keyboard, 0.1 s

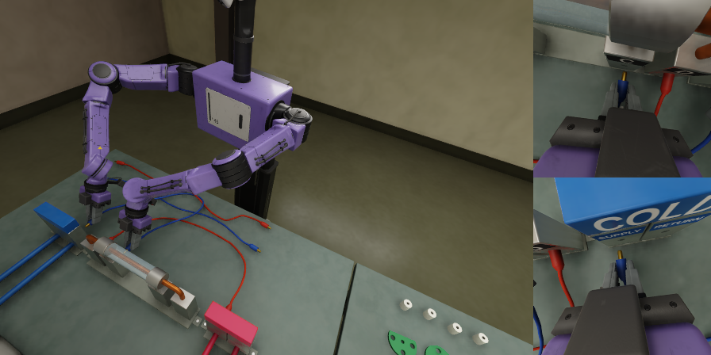R -551 806 529, -20 89 -40, -90 0 44, 17. L -380 805 437, -20 89 -40, -90 0 43, 17. Base. Camera 876, 8 70 71, 99 -12 0

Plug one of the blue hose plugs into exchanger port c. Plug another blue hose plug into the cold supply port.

R> x17 L> a1 r1 s3 x17
